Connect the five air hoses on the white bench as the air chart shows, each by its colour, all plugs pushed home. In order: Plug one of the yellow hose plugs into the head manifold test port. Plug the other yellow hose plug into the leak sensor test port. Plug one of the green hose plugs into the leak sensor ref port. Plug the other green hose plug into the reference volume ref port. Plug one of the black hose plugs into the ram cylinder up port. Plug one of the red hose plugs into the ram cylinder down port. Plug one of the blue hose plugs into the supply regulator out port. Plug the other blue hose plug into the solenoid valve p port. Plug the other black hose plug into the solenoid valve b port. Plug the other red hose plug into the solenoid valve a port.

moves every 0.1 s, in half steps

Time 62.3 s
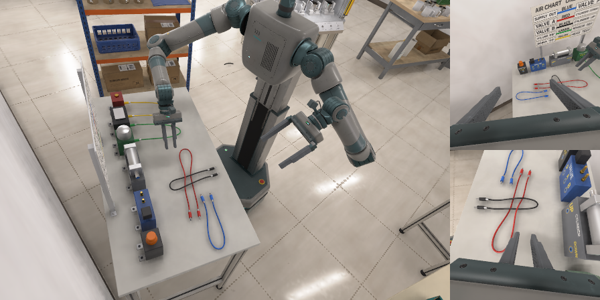C550 R477764461517586453406500466029e448700576 L572683401427560466465511593128e681702430

R512500497500484500500
R526500489500468500500
R537500484500456500500
R542500482498452501500
R541500480498450501500
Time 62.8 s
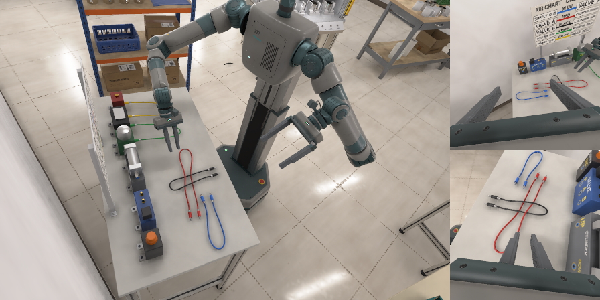C550 R482765458528586458416500445029e448699571 L572684401427560466465511593128e681702430

R541498480500450500500
R544498481499450498500
R544498481499452498500
R546498480499452498500
R544500481500450500500
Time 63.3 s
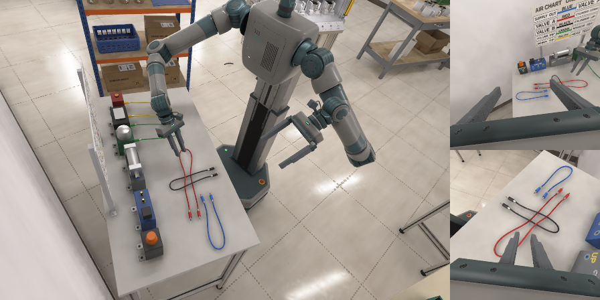C550 R491765453541586470440500420029e450698559 L572683401427560466465511593128e681702430

R546500480500450500500
R545500478498450501500
R545500478500450500500
R547500477500450500500
R547498477499452498500
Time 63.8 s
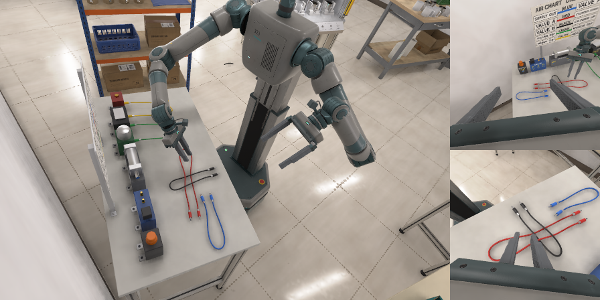C550 R499765449548586484468500405029e456697544 L572683401427560466465511593128e681702430

R549498478499452498500
R551500477500452500500
R553500476500450500500
R555500475498450501500
R554502474498450501500
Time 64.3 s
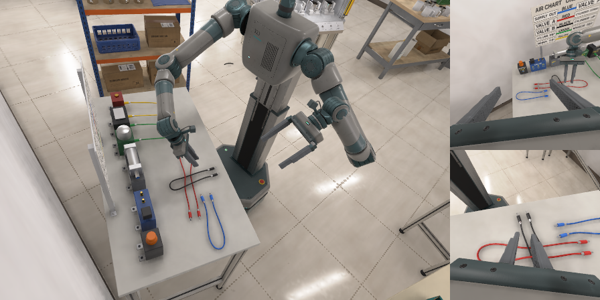C550 R510766443551586503505500400029e466695527 L572684401427560466465511593128e681702430

R557506475500450500500
R561508475500452500500
R562514481500454500500
R559520484500458500500
R548526494498468501500
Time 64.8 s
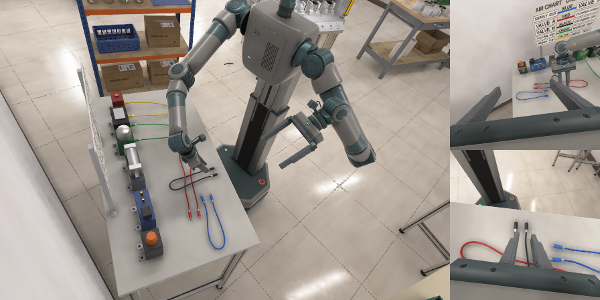C550 R522769438549585519537500407029e482692510 L572684401427560466465511593128e681702430

R537530502498480501500
R522522505
hold
R504502505500498500500
R502500504
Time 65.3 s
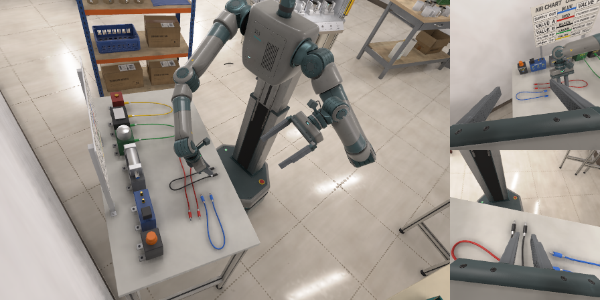C550 R526772438547585522543500410029e489693506 L572683401427560466465511593128e681702430

hold
hold
hold
R514512511
R528530515
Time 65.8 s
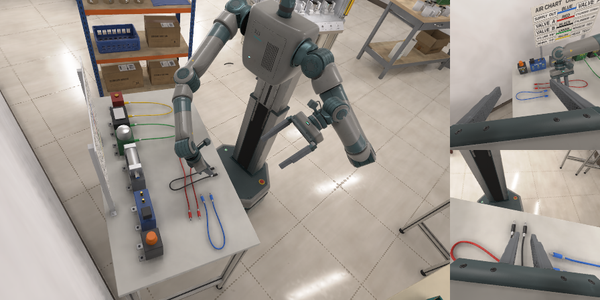C550 R527774438547585522543500410029e489694506 L572684401427560466465511593128e681702430

R540554523500498500500
R545568523
R536560518
R522544514498500501500
R510524506
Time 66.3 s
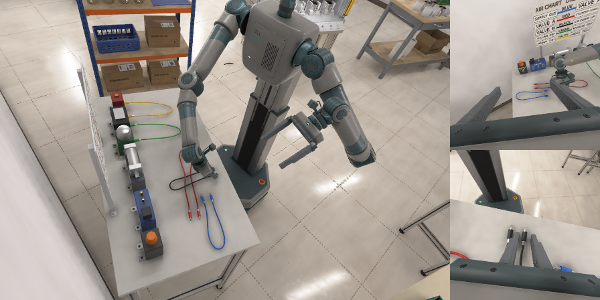C550 R534785441547585523544500410029e494700507 L572684401427560466465510593128e681702430

R503512505498500501482
R502510504
R501512502
R500512504
hold
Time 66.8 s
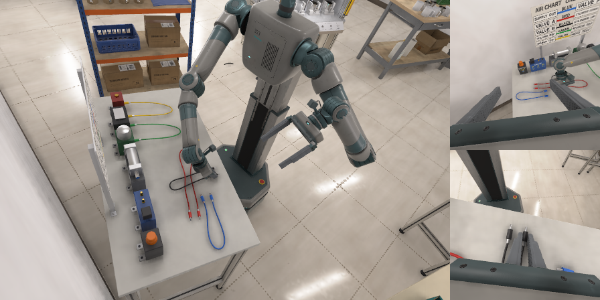C550 R534787441547586522544499410014e495701507 L572683401427560466465511593128e681702430

R500508504
hold
hold
hold
hold
R496484506501500502493
